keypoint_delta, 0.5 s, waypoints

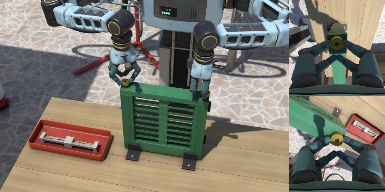R -83 882 1006, 0 100 0, -96 0 -26, 23, tips 18 -19 130, 19 20 131, -19 6 126, -19 -6 126. L 170 881 936, 0 100 0, -28 0 -96, 23, tips 19 19 130, 19 -20 131, -19 -6 127, -19 6 127. Base. Camera 1987, -1 69 72, 100 2 0

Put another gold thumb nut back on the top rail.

R520500489472501464531501538t500514495i500477491m500493496r500507496 L519501514485499544518499456t500486495i500523491m500509495r500491495 B499500500
